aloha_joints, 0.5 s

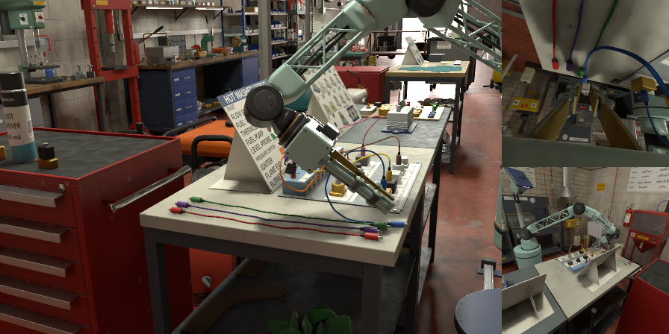R joints 29 59 67 29 98 30, 787 -233 922, -32 72 -62, -91 -40 0, 26. Torso joints 46. Base. Camera 1791 189 1315, -75 -59 -28, -61 79 -3
[0.504, 1.029, 1.169, 0.504, 1.716, 0.518, 0.15, 0.046, 0.000, 0.000, 0.000]

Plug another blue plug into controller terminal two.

[0.487, 1.046, 1.185, 0.487, 1.696, 0.486, 0.15, 0.046, 0.000, 0.000, 0.000]
